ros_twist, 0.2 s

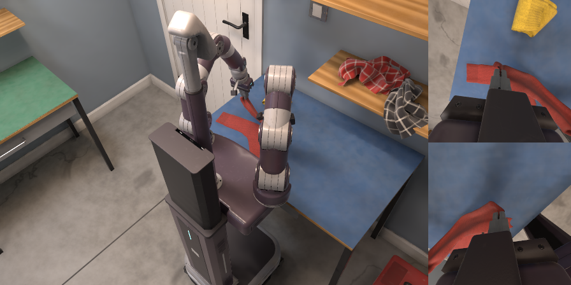R 336 -36 914, 9 -9 -99, -66 -75 0, 2. L 424 265 908, 21 2 -98, 19 -98 2, 3. Base. Camera -498 -601 2066, 41 51 -76, 70 -70 -9

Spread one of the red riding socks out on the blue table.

right_twist: {linear: {x: 0.029, y: 0.167, z: -0.025}, angular: {x: 0.00, y: 0.00, z: 0.00}}
right_gripper: {position: 0.000}
left_twist: {linear: {x: 0.028, y: 0.167, z: -0.026}, angular: {x: 0.00, y: 0.00, z: 0.00}}
left_gripper: {position: 0.001}
cmd_vel: {linear: {x: 0.000, y: 0.000}, angular: {z: 0.00}}
